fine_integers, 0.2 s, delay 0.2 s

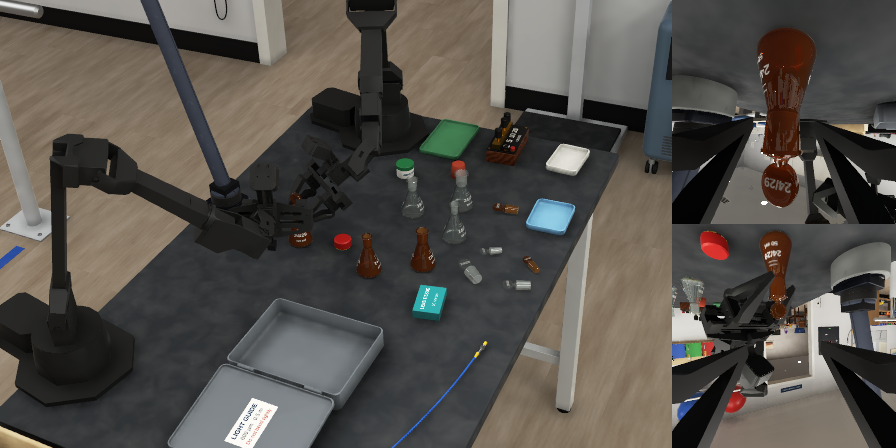R 207 -51 158, -48 83 -27, -86 -51 -2, 66. L 166 25 72, -39 -77 -50, 89 -46 0, 55. Camera 1283 -1150 1204, -53 62 -58, 79 61 -7
20691,-5067,15799,-18409,10350,13742,6600,16599,2509,7155,20023,12219,-11521,5548

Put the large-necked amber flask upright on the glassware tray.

20710,-5040,15782,-18395,10357,13745,6594,16586,2458,7133,20029,12245,-11466,2848
